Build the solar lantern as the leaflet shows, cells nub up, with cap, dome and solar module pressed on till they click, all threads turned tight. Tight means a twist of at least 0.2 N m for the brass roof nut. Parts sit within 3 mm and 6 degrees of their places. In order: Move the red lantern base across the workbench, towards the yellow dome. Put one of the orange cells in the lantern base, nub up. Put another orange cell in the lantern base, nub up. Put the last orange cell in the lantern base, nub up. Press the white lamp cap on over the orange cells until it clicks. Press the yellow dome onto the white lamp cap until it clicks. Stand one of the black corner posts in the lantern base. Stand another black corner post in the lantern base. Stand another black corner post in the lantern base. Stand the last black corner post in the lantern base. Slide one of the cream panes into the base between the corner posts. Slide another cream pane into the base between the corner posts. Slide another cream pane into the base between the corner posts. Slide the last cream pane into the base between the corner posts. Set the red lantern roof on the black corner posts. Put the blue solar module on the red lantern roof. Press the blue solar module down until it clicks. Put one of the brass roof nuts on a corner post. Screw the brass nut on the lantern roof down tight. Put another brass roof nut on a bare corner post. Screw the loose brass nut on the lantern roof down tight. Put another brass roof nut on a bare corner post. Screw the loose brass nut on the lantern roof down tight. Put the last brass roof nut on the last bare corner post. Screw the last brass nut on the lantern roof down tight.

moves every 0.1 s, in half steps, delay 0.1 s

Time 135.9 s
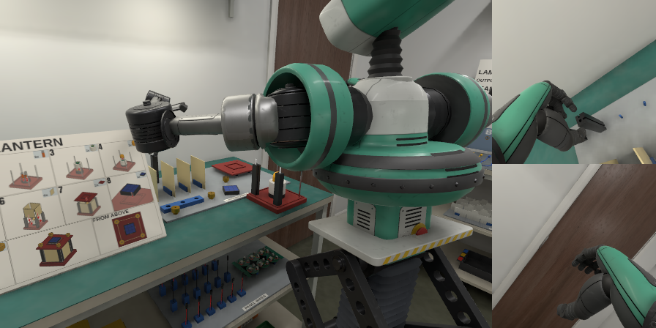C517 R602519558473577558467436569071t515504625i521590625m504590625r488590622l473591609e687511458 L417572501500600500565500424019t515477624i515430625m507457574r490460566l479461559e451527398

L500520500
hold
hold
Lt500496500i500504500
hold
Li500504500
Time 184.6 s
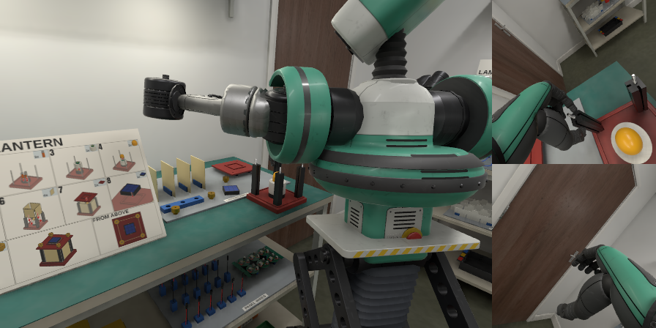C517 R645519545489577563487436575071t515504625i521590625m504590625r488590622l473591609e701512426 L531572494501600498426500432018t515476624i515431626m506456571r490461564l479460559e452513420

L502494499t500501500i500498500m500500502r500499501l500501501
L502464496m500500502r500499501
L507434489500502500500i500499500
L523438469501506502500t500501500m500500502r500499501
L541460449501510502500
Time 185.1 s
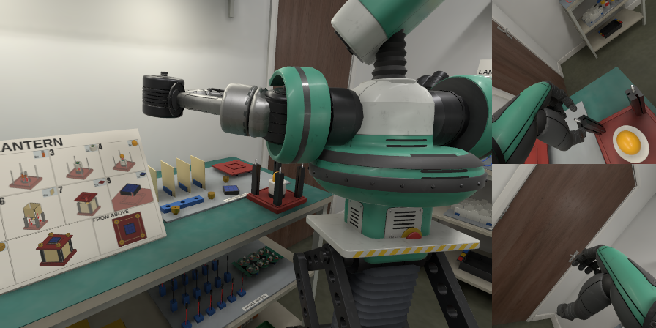C517 R645519545489577563487436575071t515504625i521590625m504590625r488590622l473591609e701512426 L533562491501600499425500434020t515477624i515429626m506456573r490460565l479461560e451511419

L553482437500512500500e502484499
L556498435500512500500
L555514445501514502500
L551530457501512502500
L532552464500508500500
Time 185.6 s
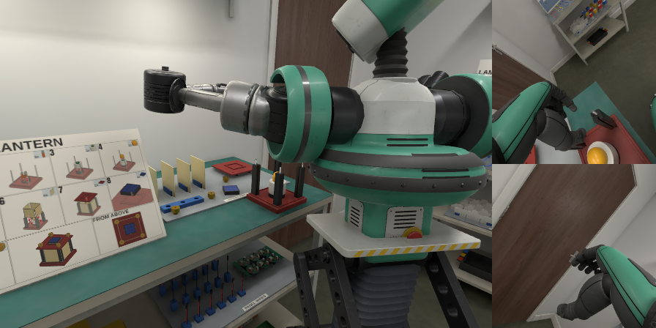C517 R645519545489577563487436575071t515504625i521590625m504590625r488590622l473591609e701512426 L546562477500600500419500442020t515477624i515429626m506456574r490460566l479461560e452509420

L511566465
L502546476
hold
hold
Lm500501500
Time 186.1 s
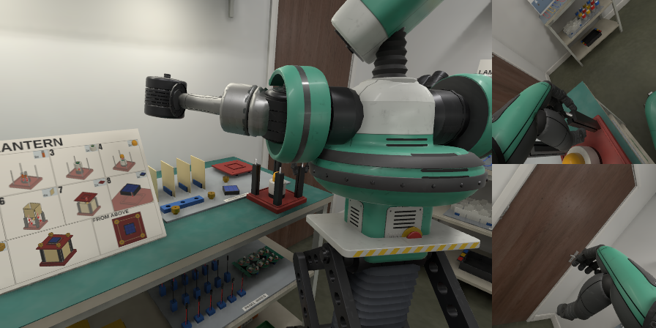C517 R645519545489577563487436575071t515504625i521590625m504590625r488590622l473591609e701512426 L549572471500600500417500444020t515477624i515429626m506456574r490460566l479461560e452513421

hold
L501500502m499501500
L503500505t500498500i500504500
Lt500496500i500506500
Lt500496500i500506500m500499500
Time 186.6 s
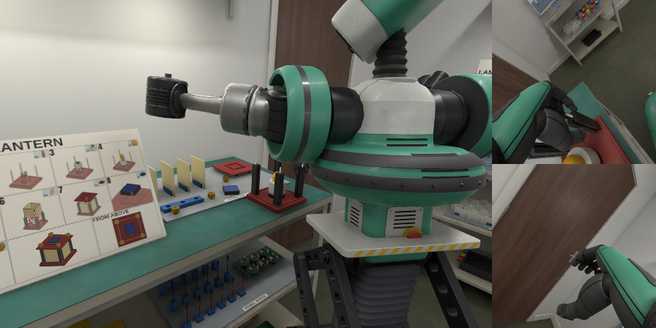C517 R645519545489577563487436575071t515504625i521590625m504590625r488590622l473591609e701512426 L549572472500600500417500444018t515476624i515431626m506457574r490460566l479461560e452512422

Lt500496500i500506499
Lt500496500i500506499
Li500506500
Lt500496500i500504500
Lt500501500i500501500
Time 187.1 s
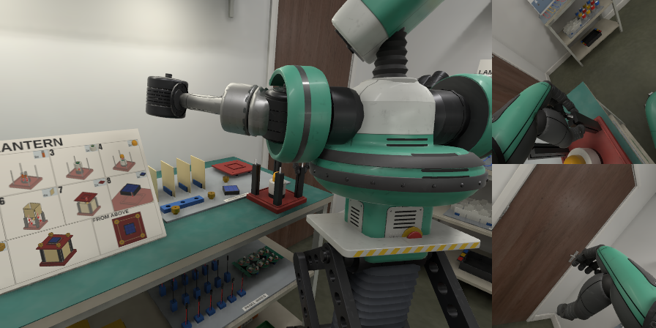C517 R645519545489577563487436575071t515504625i521590625m504590625r488590622l473591609e701512426 L549572472500600500417500444009t515471624i515439626m506456574r490460566l479461560e453512422

Lt500492498i501508497m500500499r500500499l500500499
Lt502484495i503516494m500500497r500500497l501500497
Lt502478492i504522491
Lm500500497r500500497l501499497
Lt502479493m500500497r500500497l501499497
Li503522491m500500497
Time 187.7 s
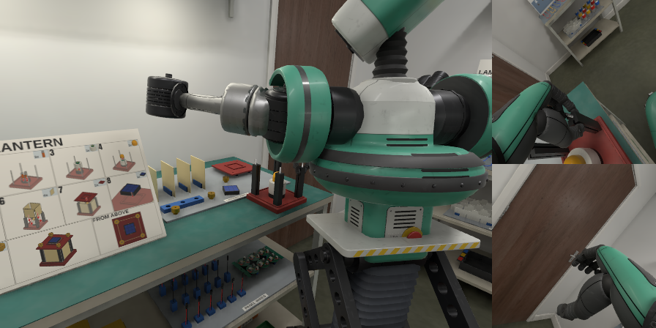C517 R645519545489577563487436575071t515504625i521590625m504590625r488590622l473591609e701512426 L549572472500600500417500444006t515469624i516440625m506456571r490460562l479461556e453513422

Lm500500497r500500497l500500498
hold
L500500500500494500500m500500497r499500497l500500498
L500500500500488500500
L500500500500486500500
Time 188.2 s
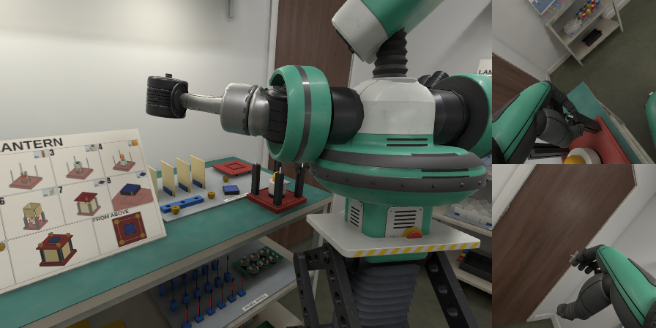C517 R645519545489577563487436575071t515504625i521590625m504590625r488590622l473591609e701512426 L549572472500600500419500441006t515469624i516440625m506456567r490460558l479460553e453513422

L500500500500488500500m500500497r500499499l500499499
L499498498500492500500
hold
L500500500m500499499r500499499l500499499
hold
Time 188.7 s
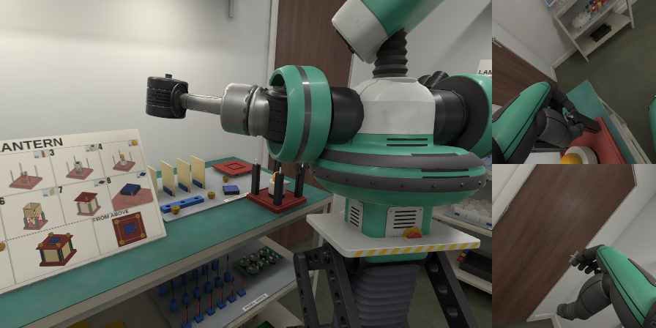C517 R645519545489577563487436575071t515504625i521590625m504590625r488590622l473591609e701512426 L549572472500600500424500436007t515469624i516440625m506455563r490459557l478459551e453513422

Lt501484495i503516494
Lt501494499i501506499m500501500
Lt500501500i500499500r500501501l500501501
Lt500501500i499499500
Lt500501500i499498500
Lt500502500i499498500
Lt500505500i500493500m500500502r500500501l501500501
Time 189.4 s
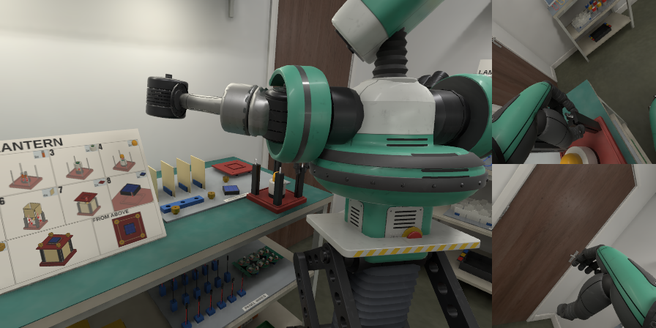C517 R645519545489577563487436575071t515504625i521590625m504590625r488590622l473591609e701512426 L549572472500600500423500436010t515472624i515437626m506456563r490459557l478459552e453513422

Lt500506500m500501505r500500504
Lt500503500m500501504r500501504l501501505
Lm500500507r500500506
Lm500500505l500501503
Lm500500505r500499503l500500502
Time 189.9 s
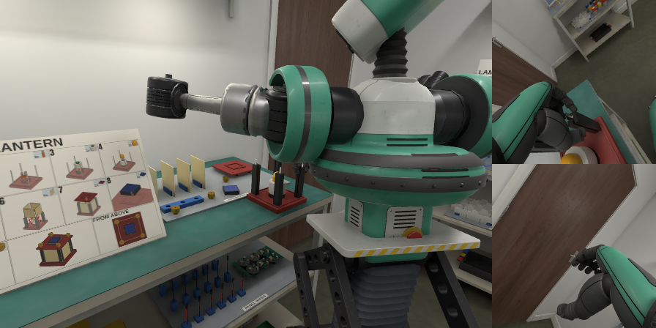C517 R645519545489577563487436575071t515504625i521590625m504590625r488590622l473591609e701512426 L549572472500600500423500436018t515476624i515431626m506457571r490460564l479461557e453513422

Lr500500502l500500502
Lm500500502
hold
L498492501t500498500i500503500l500500501
L496460509t500495500i500506500
L490430518e500468493
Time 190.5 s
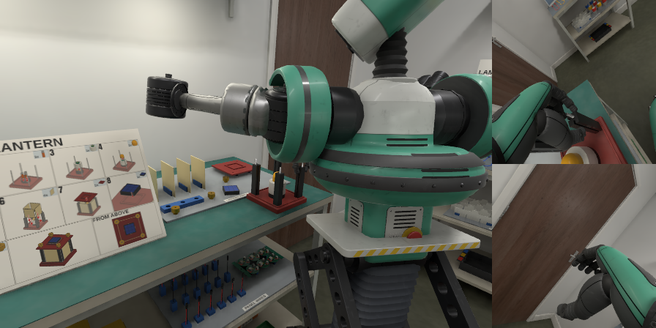C517 R645519545489577563487436575071t515504625i521590625m504590625r488590622l473591609e701512426 L549569473500600500424500436014t515474624i515433626m506457573r490460566l478461559e452512422

L464434515t500496500i500504500
L436456511i500504499
L414478513t500492498i501510497m500500499r500500499l501500499
L404490519t500499500i500502500m500500501r499500500l501500500
L401496523t501494499i501505499m500500499r500500499l500500499
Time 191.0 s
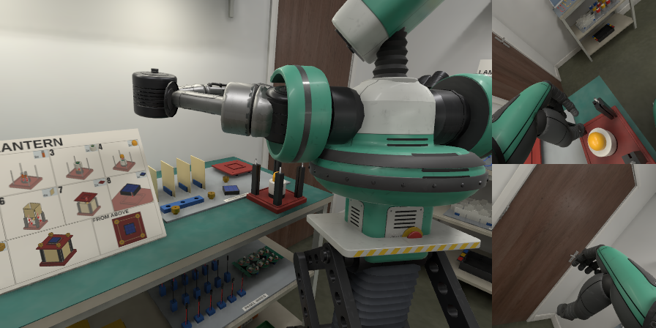C517 R645519545489577563487436575071t515504625i521590625m504590625r488590622l473591609e701512426 L532558477500600500424500436002t515467623i516443624m506457573r490460565l479461559e448511408

L403498526t500503501i499495501m500500501r500500501l500500501
L405500528t500502501
L402502527i499495501
L402506527
L402508527
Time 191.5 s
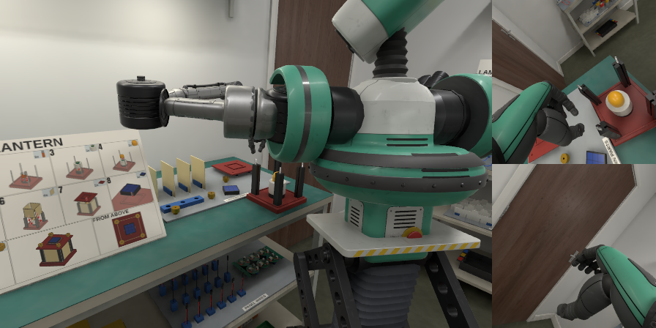C517 R645519545489577563487436575071t515504625i521590625m504590625r488590622l473591609e701512426 L506559485500600500423500436007t515469625i515438625m506457574r490460566l479461560e447514397

L405510528
L403510529
L403510529501500502500
L403510526
L403510526
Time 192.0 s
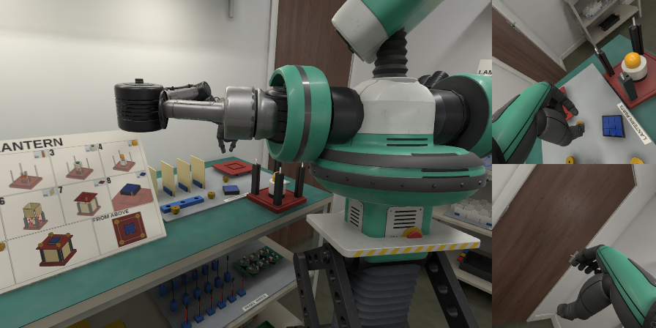C517 R645519545489577563487436575071t515504625i521590625m504590625r488590622l473591609e701512426 L481561492500600500423500436007t515469625i515438625m506457574r490460566l479461560e446515396

L403510526e499494522
L405510528e502492527
L411508526
L444506516
L480502505
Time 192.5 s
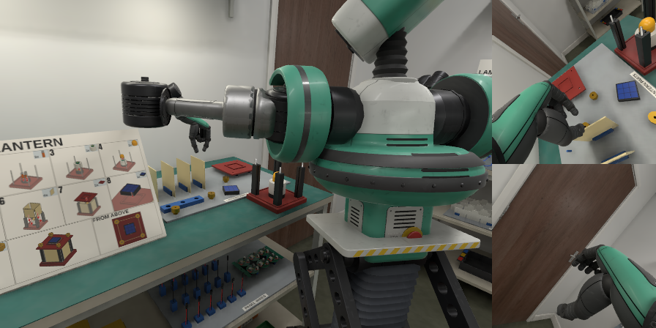C517 R645519545489577563487436575071t515504625i521590625m504590625r488590622l473591609e701512426 L459564499500600499423500436007t515469625i515438625m506457574r490460566l479461560e447514403

L497500499501500502500
hold
hold
L500518496
L499536491500502500500
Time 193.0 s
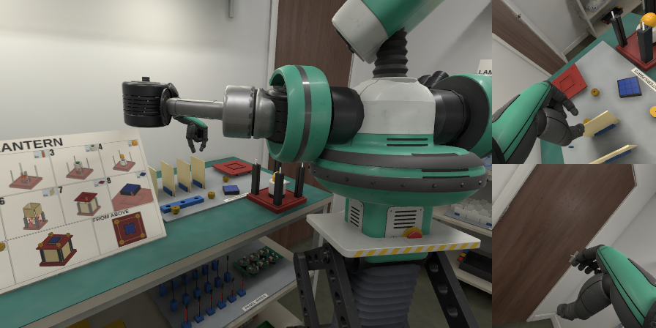C517 R645519545489577563487436575071t515504625i521590625m504590625r488590622l473591609e701512426 L458564499500600500423500436007t515469625i515438625m506457574r490460566l479461560e447514402

L499552491
L500552496
L499534498
L500512500
hold
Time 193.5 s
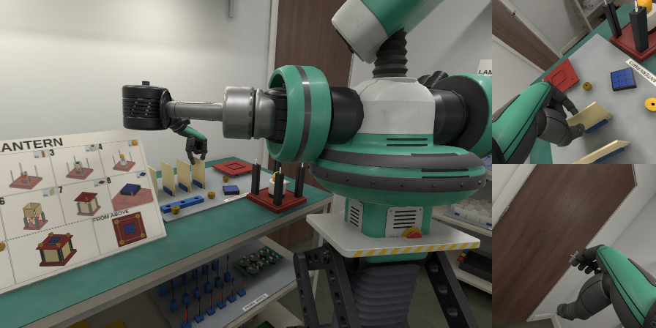C517 R645519545489577563487436575071t515504625i521590625m504590625r488590622l473591609e701512426 L458575497500600500423500437007t515469625i515438625m506457574r490460566l479461560e447517402

Lt500496500i500502500
Lt500494500i501504500
Lt500494500i501504500
Lt500494500i501505500
Lt500495500i500504500
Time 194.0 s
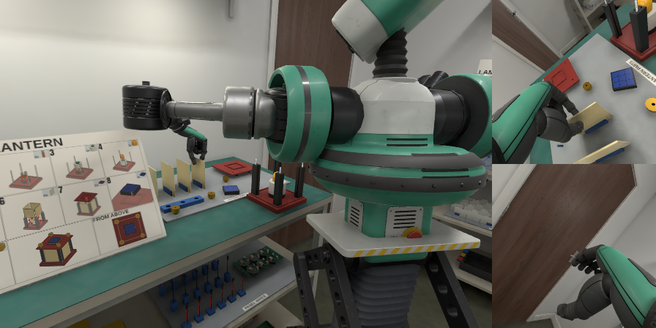C517 R645519545489577563487436575071t515504625i521590625m504590625r488590622l473591609e701512426 L458575497500600500423500437000t515463625i516442625m506457574r490460566l479461560e447517402

Lt500495500i500504500
Lt500496500i500505500
Lt500498499i500502500
Lt501489496i502510496m500500499r500500498l500500499
Lt502479491i504518491m500500497r500500497l500500497
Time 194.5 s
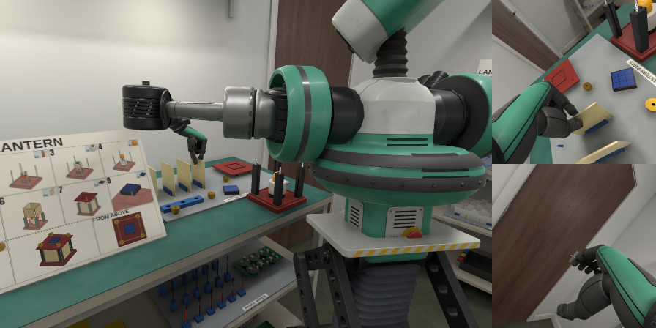C517 R645519545489577563487436575071t515504625i521590625m504590625r488590622l473591609e701512426 L458575497500600500423500437000t515460625i516445626m506457574r490460566l479461560e447517402

Lt503473488i505524488l501500497
L502494499t502475488m500500497r500500497
L508466498500504500500i498523488m500500497r500500497l501499498
L517436497500512500500m500500497l500500498
L533436492500524500500m500500497r500500497l500500498
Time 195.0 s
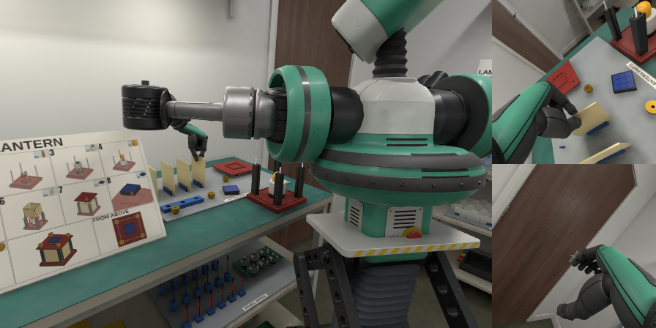C517 R645519545489577563487436575071t515504625i521590625m504590625r488590622l473591609e701512426 L460568497500600500420500439000t514457624i516446625m507457569r490460561l479460556e447516402

L548454490500534500500t505477489m500500497r500500497l500500498
L554466488500538500500
L554468488500538500500m500500497r500499497l500499498e503488520
L554468488498538501500e505486523
L554468488498538501500e505486527
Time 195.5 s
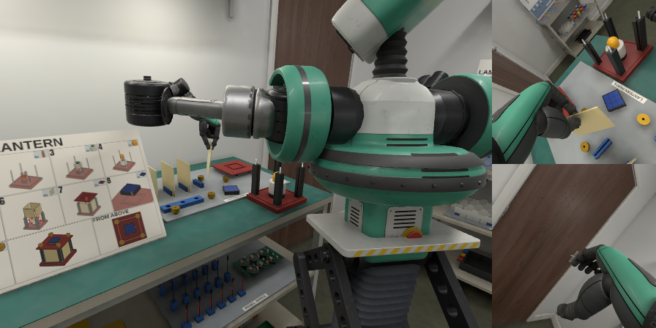C517 R645519545489577563487436575071t515504625i521590625m504590625r488590622l473591609e701512426 L473558494499600500405499468000t513457624i516446625m507456565r490459557l479459553e448513406

L554468488500538500500t506477489m500499498r499499499l500499498
L554470488500538500500
L555468487500538500500
L554468488500538500500m500499499r500498499
L554468488499538498500
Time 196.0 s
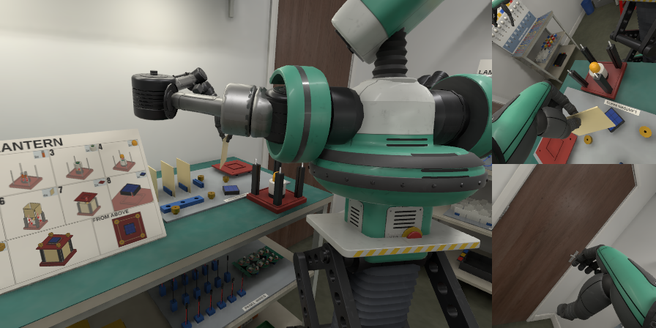C517 R645519545489577563487436575071t515504625i521590625m504590625r488590622l473591609e701512426 L487550491499600501400499503000t514457624i516446625m507455563r490458556l478458551e449510413

L554468488497538499500
L554468488498538501500
L555468487500538500500e514478531
L555468487500538500500e517480536
L557466486500538500500t507477489e520484540
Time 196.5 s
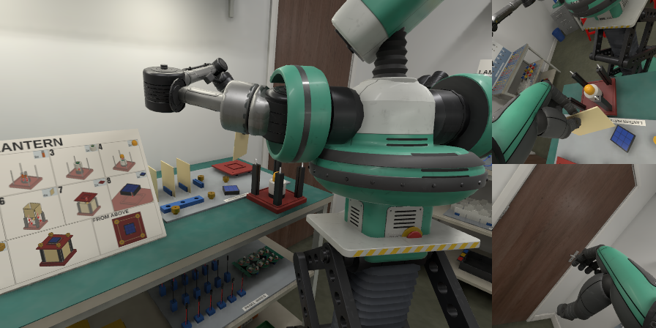C517 R645519545489577563487436575071t515504625i521590625m504590625r488590622l473591609e701512426 L501542487499600501407498537000t514457624i516446625m507455563r490457556l478458551e453506422

L555470487500538500500e520486537
L554470488500538500500
L551478488500538500500
L550488486500536500500
L549498489500536500500
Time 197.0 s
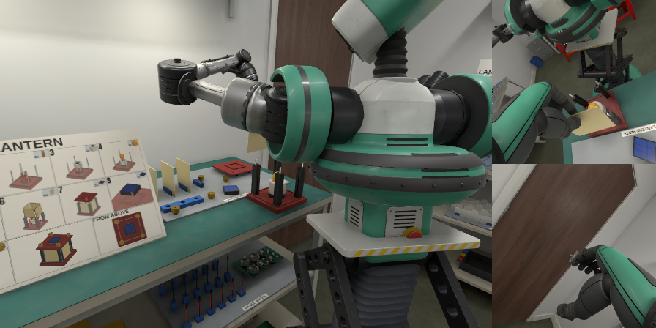C517 R645519545489577563487436575071t515504625i521590625m504590625r488590622l473591609e701512426 L515536484499600501425498566000t514457624i516446625m507455563r490457556l478458551e459503432

L543506490500532500500
L526508493500520500500
hold
L502500499
hold
